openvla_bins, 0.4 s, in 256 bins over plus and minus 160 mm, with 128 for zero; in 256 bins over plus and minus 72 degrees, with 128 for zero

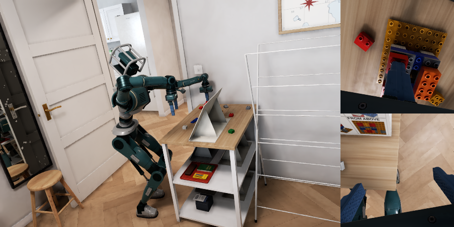R 31 -20 1671, 17 93 33, -20 36 -91, 110. L 339 -128 2271, 18 93 32, 91 -2 -42, 0. Base. Camera 1531, -17 -93 -33

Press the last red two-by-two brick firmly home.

128 128 128 128 128 128 255 126 115 124 128 128 128 1 128 128 128
